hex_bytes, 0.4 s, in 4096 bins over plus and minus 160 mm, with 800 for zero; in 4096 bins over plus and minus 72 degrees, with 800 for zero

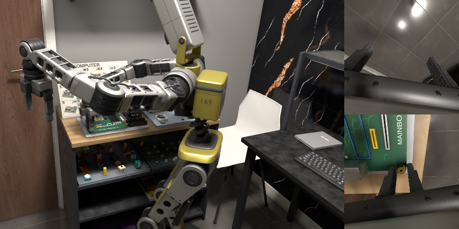R -354 753 1433, 0 100 -1, 62 0 -78, 23. L -407 466 976, 0 100 0, 78 0 -62, 110. Base. Camera 798, 3 41 91, 100 -7 0

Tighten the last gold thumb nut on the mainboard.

8018047FE7FD8082C1CAB800800800800800800000800800800
